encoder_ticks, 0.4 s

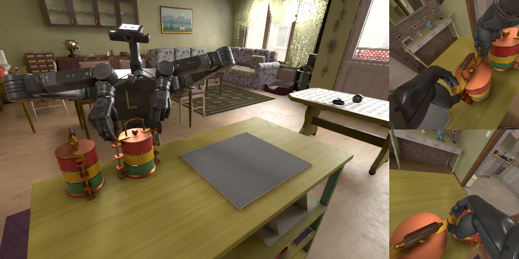R joints 120 40 -87 118 71 -96 106, 507 -129 184, 10 18 -98, 89 -46 1, 18, tips 15 29 124, 23 63 125, 5 62 125, -10 41 59, -21 39 54. L joints 138 33 -103 121 84 -63 88, 447 18 184, -3 -21 -98, -98 17 0, 19, tips 15 -30 124, 24 -64 126, 6 -64 125, -10 -40 59, -21 -40 53. Torso joints 169. Base. Camera 1186 -69 508, -85 30 -43, 33 94 1
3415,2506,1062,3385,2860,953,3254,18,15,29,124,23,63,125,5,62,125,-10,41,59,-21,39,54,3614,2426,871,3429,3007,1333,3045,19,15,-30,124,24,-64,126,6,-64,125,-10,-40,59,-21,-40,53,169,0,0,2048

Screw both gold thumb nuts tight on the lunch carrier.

3432,2478,1046,3372,2875,914,3327,4,17,51,116,22,52,121,5,52,120,-10,42,56,-21,40,52,3610,2432,875,3424,3018,1341,3013,4,15,-45,119,23,-54,123,6,-58,123,-10,-42,56,-21,-41,52,169,0,0,2048
